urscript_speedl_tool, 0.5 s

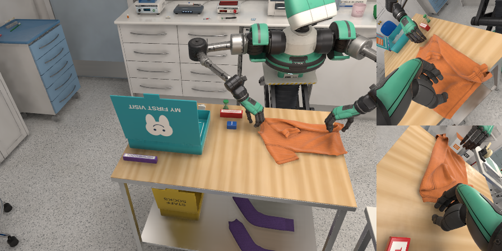R 258 913 1176, 0 100 -1, 90 -1 -44, 14, tips 15 32 124, 21 62 125, 4 62 126, -12 62 122, -28 64 110. L 582 856 1033, 1 100 1, 88 -1 -48, 30, tips 15 -24 124, 21 -70 125, 4 -69 125, -13 -70 122, -28 -72 109. Base. Camera 1739, -4 62 79, 100 6 0

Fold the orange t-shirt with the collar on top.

speedl(in_tool([0.001, 0.040, -0.039, 0.00, 0.00, 0.00]), a=5) # right
rq_move(217) # right
set_thumb([0.000, 0.000, 0.000]) # right
set_index([0.000, 0.000, 0.000]) # right
set_middle([0.000, 0.000, 0.000]) # right
set_ring([0.000, 0.000, 0.000]) # right
set_little([0.000, 0.000, 0.000]) # right
speedl(in_tool([-0.037, -0.022, 0.000, 0.01, -0.01, -0.66]), a=5) # left
rq_move(174) # left
set_thumb([0.000, 0.000, 0.000]) # left
set_index([0.000, 0.000, 0.000]) # left
set_middle([0.000, 0.000, 0.000]) # left
set_ring([0.000, 0.000, 0.000]) # left
set_little([0.000, 0.000, 0.000]) # left
set_base([0.000, 0.000, 0.000])
